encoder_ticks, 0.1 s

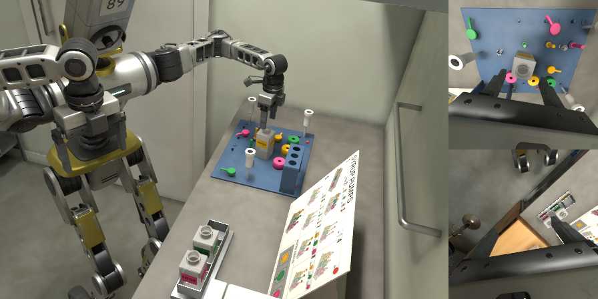R joints 144 41 -112 102 -48 98 -123, 364 -175 404, 0 0 -100, 0 100 0, 110. L joints 107 112 -102 117 -94 96 -157, 250 500 161, 0 0 -100, -31 95 0, 68. Torso joints 378. Base. Camera 1006 -431 920, -58 55 -60, 67 74 5
3687,2514,778,3213,1496,3163,643,110,3270,3324,882,3374,979,3140,262,68,378,0,0,2048

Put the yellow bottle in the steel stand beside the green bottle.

3687,2514,778,3213,1497,3164,643,110,3265,3323,873,3373,974,3127,264,68,378,0,0,2048
